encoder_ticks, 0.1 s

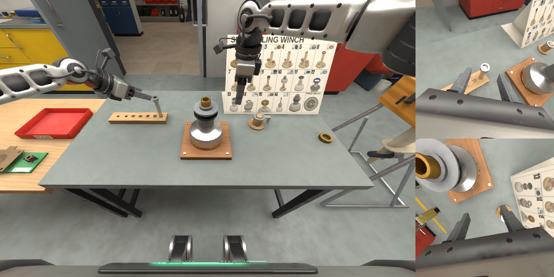R joints 105 19 -106 66 -72 85 -34, 547 -108 197, 0 0 -100, 98 -18 0, 68. L joints 89 59 -98 87 -73 35 -23, 598 254 167, 57 -48 -67, -65 -76 0, 58. Torso joints 381. Base. Head 0 50. Camera 117 0 470, 64 0 -77, 0 -100 0
3240,2260,838,2804,1225,3017,1656,68,3059,2724,937,3036,1215,2447,1791,58,381,0,0,2048,2049,2617

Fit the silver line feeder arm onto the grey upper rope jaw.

3207,2298,829,2762,1200,3006,1534,68,3059,2723,937,3036,1215,2447,1791,58,381,0,0,2048,2048,2617
